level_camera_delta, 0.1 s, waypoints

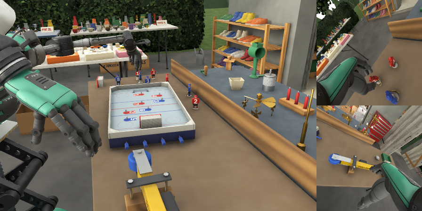R -178 240 412, -1 100 1, 98 1 -18, 96, tips 15 -12 123, 21 106 124, 4 106 125, -13 107 122, -28 104 102. L -135 401 1509, 0 100 0, -17 0 -99, 28, tips 15 -25 125, 23 -68 125, 6 -69 125, -10 -40 66, -22 -39 60. Base. Camera 468, -1 39 92, 100 3 0

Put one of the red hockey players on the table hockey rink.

R501500500 L500515499500500500489t500493500i500505500m500505500r501500500l501500500
